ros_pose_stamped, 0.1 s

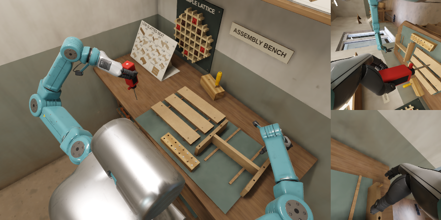R 680 -234 150, 1 0 -100, 82 -58 0, 93, tips 15 -7 124, 24 101 125, 7 101 125. L 373 376 452, 79 5 -62, -7 100 0, 36, tips 16 -21 124, 23 -72 126, 7 -71 125. Base. Camera 20 -174 959, 46 45 -77, 69 -72 0
right_pose: {position: {x: 0.6795, y: -0.2342, z: 0.1500}, orientation: {x: 0.888, y: 0.460, z: 0.002, w: 0.001}}
right_gripper: {position: 0.0931}
right_thumb: {thumb_x: 0.0149, thumb_y: -0.0072, thumb_z: 0.1245}
right_index: {index_x: 0.0237, index_y: 0.1009, index_z: 0.1255}
right_middle: {middle_x: 0.0066, middle_y: 0.1008, middle_z: 0.1250}
left_pose: {position: {x: 0.3726, y: 0.3756, z: 0.4519}, orientation: {x: -0.031, y: 0.899, z: 0.015, w: 0.438}}
left_gripper: {position: 0.0356}
left_thumb: {thumb_x: 0.0160, thumb_y: -0.0212, thumb_z: 0.1238}
left_index: {index_x: 0.0234, index_y: -0.0723, index_z: 0.1257}
left_middle: {middle_x: 0.0066, middle_y: -0.0714, middle_z: 0.1251}
base: {forward: 0.0000, left: 0.0000, turn_left: 0.000}

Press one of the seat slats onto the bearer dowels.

right_pose: {position: {x: 0.6799, y: -0.2330, z: 0.1500}, orientation: {x: 0.888, y: 0.460, z: 0.002, w: 0.002}}
right_gripper: {position: 0.0934}
right_thumb: {thumb_x: 0.0149, thumb_y: -0.0075, thumb_z: 0.1247}
right_index: {index_x: 0.0237, index_y: 0.1012, index_z: 0.1255}
right_middle: {middle_x: 0.0066, middle_y: 0.1009, middle_z: 0.1250}
left_pose: {position: {x: 0.3728, y: 0.3768, z: 0.4521}, orientation: {x: -0.031, y: 0.899, z: 0.014, w: 0.438}}
left_gripper: {position: 0.0204}
left_thumb: {thumb_x: 0.0196, thumb_y: -0.0570, thumb_z: 0.1111}
left_index: {index_x: 0.0214, index_y: -0.0519, index_z: 0.1199}
left_middle: {middle_x: 0.0056, middle_y: -0.0529, middle_z: 0.1179}
base: {forward: 0.0086, left: 0.0080, turn_left: 0.045}
